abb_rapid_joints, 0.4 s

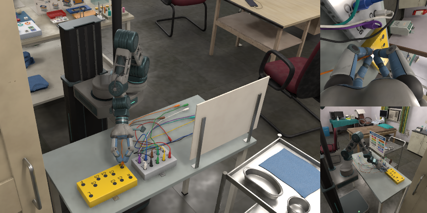R joints -58 113 28 132 -18 -27 23, 496 -194 66, 64 -43 -64, -2 -84 55, 10, tips 0 -17 156, 11 0 154, 0 12 154, -17 0 156. Torso joints 579. Base. Camera 1520 -892 1289, -60 53 -60, 63 77 5
MoveAbsJ [-58.0,113.3,27.8,131.9,-18.1,-26.9,22.5], vmax, fine, tool0;
g_MoveTo 10.1;
Set_thumb [0.0,-17.2,156.2];
Set_index [11.4,0.0,154.0];
Set_middle [0.0,11.9,154.0];
Set_ring [-17.3,0.0,156.3];
Set_torso [579.3];
Set_base [0.0,0.0,0.0];

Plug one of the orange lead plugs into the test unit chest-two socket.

MoveAbsJ [-58.0,113.3,28.0,131.9,-18.2,-27.0,22.5], vmax, fine, tool0;
g_MoveTo 11.6;
Set_thumb [0.0,-16.6,156.5];
Set_index [13.5,0.0,155.1];
Set_middle [0.0,14.0,155.2];
Set_ring [-15.6,0.0,155.8];
